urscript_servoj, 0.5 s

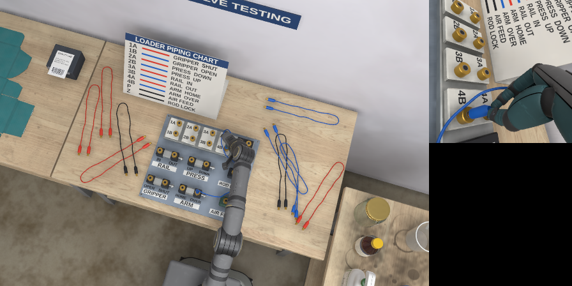R joints 3 47 12 55 17 49 -52, 661 98 94, 7 -6 -100, 71 71 1, 0, tips 13 36 103, 13 49 106, 6 37 56. Torso joints 495. Base. Camera 102 19 1957, 28 7 -96, 29 -96 2
servoj([0.0584, 0.8124, 0.2054, 0.9541, 0.2939, 0.8540, -0.9046])
rq_move(255)
set_thumb([0.013, 0.036, 0.103])
set_index([0.013, 0.049, 0.106])
set_middle([0.006, 0.037, 0.056])
set_torso([0.495])
set_base([0.000, 0.000, 0.0000])

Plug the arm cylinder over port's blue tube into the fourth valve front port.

servoj([0.0656, 0.8192, 0.2084, 0.9709, 0.2960, 0.8408, -0.9180])
set_thumb([0.013, 0.038, 0.103])
set_index([0.014, 0.043, 0.104])
set_middle([0.006, 0.037, 0.057])
